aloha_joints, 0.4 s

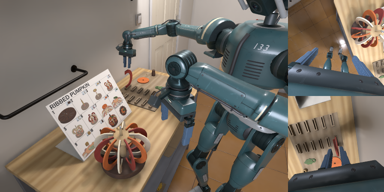R joints 57 85 -70 52 -76 76 106, 348 -699 185, 12 9 -99, 61 -79 0, 24. L joints 91 29 -78 93 -89 102 -116, 477 109 327, 0 0 -100, 0 -100 0, 110. Torso joints 470. Base. Camera 734 462 719, -34 -77 -54, -91 41 -1
[1.583, 0.514, -1.368, 1.625, -1.548, 1.778, -2.026, 1.00, 1.003, 1.492, -1.222, 0.913, -1.318, 1.328, 1.851, 0.21, 0.470, 0.000, 0.000, 0.000]

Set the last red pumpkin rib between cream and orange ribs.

[1.583, 0.514, -1.368, 1.625, -1.548, 1.778, -2.027, 1.00, 0.923, 1.466, -1.258, 0.888, -1.258, 1.227, 1.830, 0.21, 0.470, 0.000, 0.000, 0.000]
